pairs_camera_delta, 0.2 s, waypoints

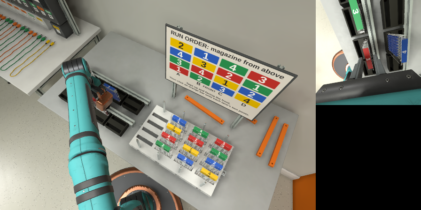R -290 -19 896, 4 48 88, 54 -75 39, 29. Base. Camera 905, -3 -48 -88

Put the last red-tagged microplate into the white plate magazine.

position x=-2 y=+6 z=+13 rotation rx=+0.6 ry=-0.6 rz=+0.0 | base forward=+0 left=+0 turn_left=+0.0
